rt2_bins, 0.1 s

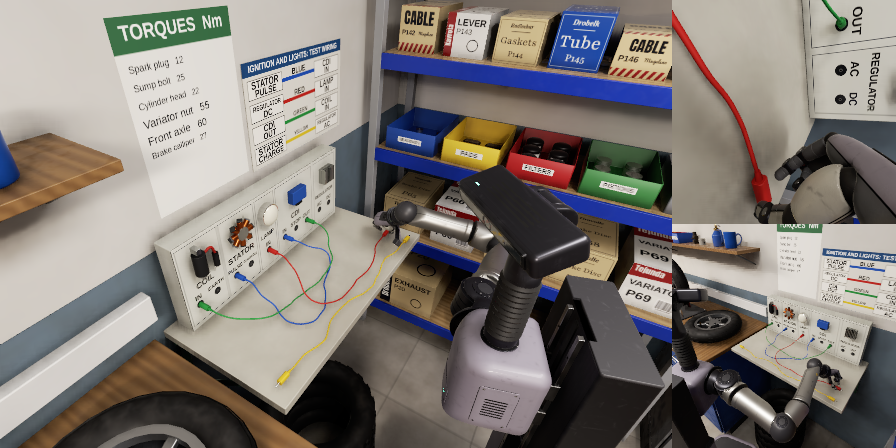R 337 -585 24, -16 -53 -83, 96 -29 0, 15, tips 13 20 104, 13 59 105, 5 36 63, -8 33 55. Base. Camera 234 553 810, 20 -80 -56, -97 -25 1

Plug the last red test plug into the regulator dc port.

0 128 128 127 128 128 128 213 128 129 128 128 127 128 128 128 128 128 128 128 128 128 128
